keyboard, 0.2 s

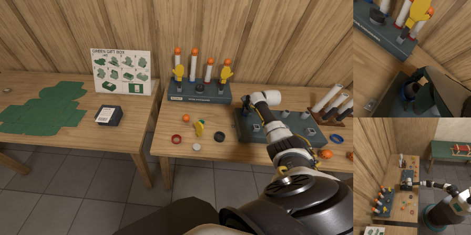R 413 643 617, 0 100 0, 9 0 100, 56, tips 15 10 124, 24 81 125, 7 81 125, -10 43 56, -22 42 51. Base. Head -25 48. Camera 721, 0 75 66, 100 0 0

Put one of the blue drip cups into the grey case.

> a1 r24 z12 thumb 0 -3 0 index 0 4 0 middle 0 4 0 ring 0 0 4 little 0 0 3
